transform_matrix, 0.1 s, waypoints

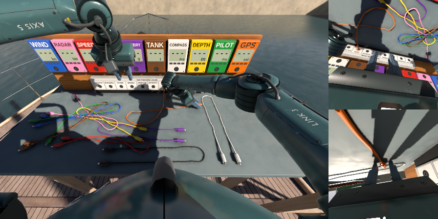R 564 -172 16, 7 -71 -70, 100 9 0, 31. L 501 146 211, 35 0 -94, 0 100 0, 31. Base. Head 0 46. Camera 108 0 441, 70 0 -72, 0 -100 0
right matrix: -0.065 0.996 0.066 0.564 0.694 0.093 -0.714 -0.172 -0.717 -0.001 -0.697 0.016; gripper: 0.031
left matrix: -0.937 -0.002 0.349 0.501 -0.003 1.000 -0.002 0.146 -0.349 -0.003 -0.937 0.211; gripper: 0.031
base: 0.000 0.000 0.000
head: 0.000 0.801

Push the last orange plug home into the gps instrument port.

right matrix: -0.075 0.995 0.063 0.563 0.712 0.097 -0.696 -0.170 -0.698 -0.007 -0.716 0.012
left matrix: -0.936 -0.003 0.353 0.503 -0.002 1.000 0.001 0.145 -0.353 0.000 -0.936 0.211
head: -0.012 0.795
